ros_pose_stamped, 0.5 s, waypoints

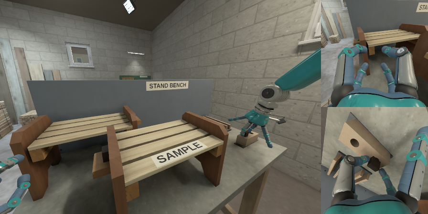R 299 -685 64, 29 -5 -95, 16 99 0, 35, tips 0 -24 123, 96 0 109, 0 25 123, -94 0 110. L 452 91 159, 92 -40 -3, -28 -68 68, 48, tips 0 31 123, 31 0 123, 0 -31 124, -31 0 123. Base. Head -35 15. Camera 152 -54 328, 79 -56 -26, -58 -81 0
right_pose: {position: {x: 0.2989, y: -0.6855, z: 0.0643}, orientation: {x: 0.079, y: 0.985, z: -0.014, w: 0.150}}
right_gripper: {position: 0.0353}
right_thumb: {thumb_x: 0.0000, thumb_y: -0.0241, thumb_z: 0.1226}
right_index: {index_x: 0.0962, index_y: 0.0000, index_z: 0.1086}
right_middle: {middle_x: 0.0000, middle_y: 0.0246, middle_z: 0.1229}
right_ring: {ring_x: -0.0942, ring_y: 0.0000, ring_z: 0.1104}
left_pose: {position: {x: 0.4522, y: 0.0914, z: 0.1591}, orientation: {x: 0.707, y: 0.118, z: 0.584, w: 0.382}}
left_gripper: {position: 0.0484}
left_thumb: {thumb_x: 0.0000, thumb_y: 0.0308, thumb_z: 0.1232}
left_index: {index_x: 0.0307, index_y: 0.0000, index_z: 0.1229}
left_middle: {middle_x: 0.0000, middle_y: -0.0310, middle_z: 0.1236}
left_ring: {ring_x: -0.0310, ring_y: 0.0000, ring_z: 0.1228}
base: {forward: 0.0000, left: 0.0000, turn_left: 0.000}
head: {pan: -0.619, tilt: 0.263}

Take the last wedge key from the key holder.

right_pose: {position: {x: 0.2992, y: -0.6855, z: 0.0640}, orientation: {x: 0.079, y: 0.985, z: -0.014, w: 0.151}}
right_gripper: {position: 0.0213}
right_thumb: {thumb_x: 0.0000, thumb_y: -0.0175, thumb_z: 0.1226}
right_index: {index_x: 0.0957, index_y: 0.0000, index_z: 0.1091}
right_middle: {middle_x: 0.0000, middle_y: 0.0168, middle_z: 0.1229}
right_ring: {ring_x: -0.0966, ring_y: 0.0000, ring_z: 0.1081}
left_pose: {position: {x: 0.4522, y: 0.0915, z: 0.1591}, orientation: {x: 0.707, y: 0.118, z: 0.584, w: 0.382}}
left_gripper: {position: 0.0482}
left_thumb: {thumb_x: 0.0000, thumb_y: 0.0306, thumb_z: 0.1232}
left_index: {index_x: 0.0308, index_y: 0.0000, index_z: 0.1228}
left_middle: {middle_x: 0.0000, middle_y: -0.0309, middle_z: 0.1237}
left_ring: {ring_x: -0.0309, ring_y: 0.0000, ring_z: 0.1229}
base: {forward: 0.0002, left: 0.0000, turn_left: 0.000}
